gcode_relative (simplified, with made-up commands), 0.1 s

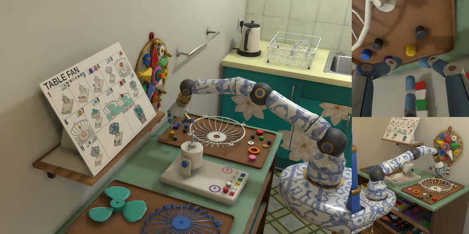R 779 -78 70, 34 -16 -93, 80 57 19, 35, tips 0 -25 147, 22 13 147, -22 13 147. Base. Camera 114 1444 1007, 35 -81 -47, -91 -41 2

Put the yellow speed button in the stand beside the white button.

G91 G1 X0.8 Y-0.2 Z-3.6 A-0.6 B-1.0 C0.0 S34.7
